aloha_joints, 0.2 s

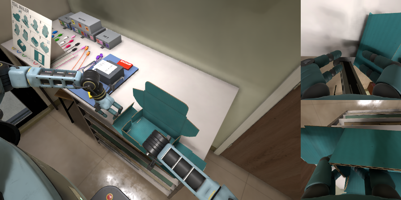R joints 62 32 -94 111 -140 84 172, 432 -81 892, 35 -8 -93, -3 99 -10, 0, tips 18 -8 129, 19 4 127, -19 3 129, -19 -10 130. L joints 40 68 -62 117 -105 66 -32, 403 225 915, 7 -28 -96, 23 -93 29, 42, tips 18 31 119, 19 -27 119, -19 -27 118, -19 28 117. Torso joints 785. Base. Camera 177 -160 1591, 49 36 -80, 62 -78 3
[0.702, 1.195, -1.083, 2.040, -1.829, 1.157, -0.566, 0.38, 0.018, 0.031, 0.119, 0.019, -0.027, 0.119, -0.019, -0.027, 0.118, -0.019, 0.028, 0.117, 1.079, 0.554, -1.636, 1.933, -2.449, 1.469, 3.003, 0.00, 0.018, -0.008, 0.129, 0.019, 0.004, 0.127, -0.019, 0.003, 0.129, -0.019, -0.010, 0.130, 0.785, 0.000, 0.000, 0.000]

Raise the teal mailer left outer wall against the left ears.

[0.671, 1.224, -1.066, 2.012, -1.737, 1.073, -0.683, 0.47, 0.018, 0.034, 0.118, 0.019, -0.034, 0.117, -0.019, -0.034, 0.117, -0.019, 0.038, 0.117, 1.070, 0.555, -1.646, 1.924, -2.460, 1.455, 3.004, 0.00, 0.018, 0.013, 0.116, 0.019, -0.024, 0.106, -0.019, -0.031, 0.102, -0.019, 0.026, 0.104, 0.785, 0.000, 0.000, 0.000]
